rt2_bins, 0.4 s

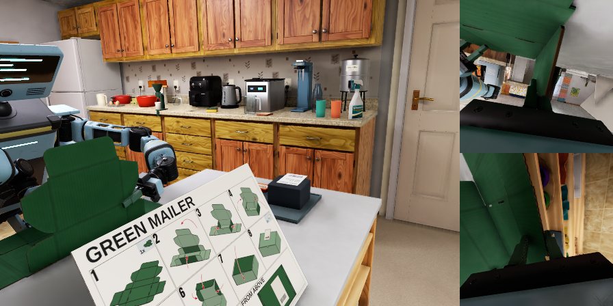R 445 -49 11, 64 0 -77, -77 -3 -64, 33. L 644 100 77, 2 -96 -26, 100 3 -2, 2. Base. Camera 1443 -475 469, -55 80 -25, 83 56 -3

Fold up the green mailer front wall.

0 131 128 143 128 127 128 220 128 128 128 128 128 128 255 128 128 128
